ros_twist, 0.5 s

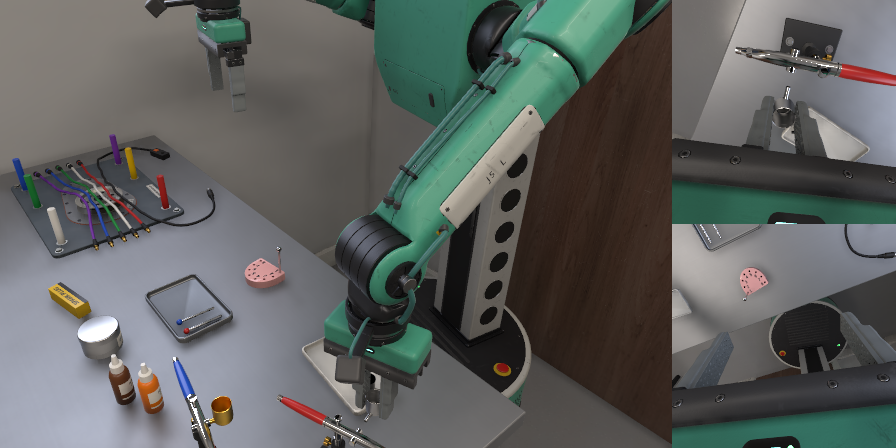R 572 81 330, 0 0 -100, 0 -100 0, 110. L 575 578 99, 0 1 -100, 53 -85 -1, 21. Camera 813 944 620, -39 -75 -53, -89 46 0

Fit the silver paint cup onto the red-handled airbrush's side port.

right_twist: {linear: {x: 0.000, y: 0.000, z: 0.000}, angular: {x: 0.00, y: 0.00, z: 0.00}}
right_gripper: {position: 0.110}
left_twist: {linear: {x: 0.018, y: 0.014, z: -0.002}, angular: {x: 0.01, y: -0.01, z: 0.02}}
left_gripper: {position: 0.000}
